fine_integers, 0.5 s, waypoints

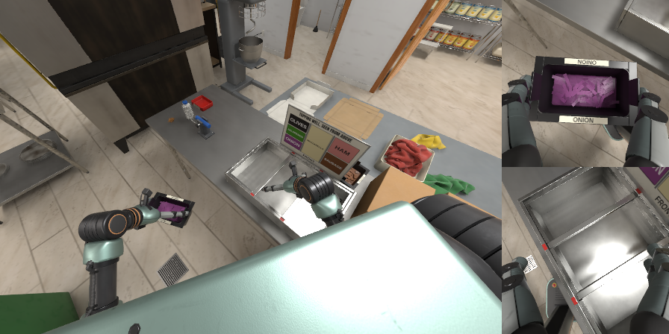R 388 -258 1077, 55 0 -84, 0 -100 0, 126, tips 0 -92 135, 12 91 136, -12 91 135. L 431 212 1073, 43 -29 -86, -55 -84 0, 126, tips 0 83 141, 12 -81 142, -12 -83 141. Base. Camera 118 -23 1690, 53 -17 -83, -31 -95 0
38818,-25800,107719,-30076,-19,-8951,12610,0,-9163,13461,1151,9071,13576,-1152,9141,13530,43140,21179,107296,27649,-8200,7699,12610,0,8271,14083,1151,-8090,14232,-1151,-8298,14088,0,0,0

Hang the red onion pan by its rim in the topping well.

38786,-25683,107773,-30084,20,-8922,12610,0,-9163,13463,1152,9135,13584,-1151,9072,13515,43096,21349,107309,27648,-8203,7705,12610,0,5728,14981,1152,-5967,14929,-1152,-6226,14874,210,-207,-139
